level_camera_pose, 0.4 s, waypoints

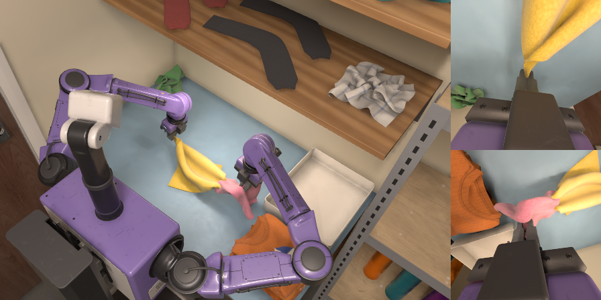R 108 1022 716, -10 99 9, -70 -13 70, 8. L -165 1117 1011, -19 97 17, -65 0 -76, 3. Base. Camera 1189, 3 76 65, 100 -4 0
R527756429490599509430487570008 L459779503481597517435500424003 B500500500

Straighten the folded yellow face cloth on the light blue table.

R526756431490599509430487570005 L458779504479596518435500424003
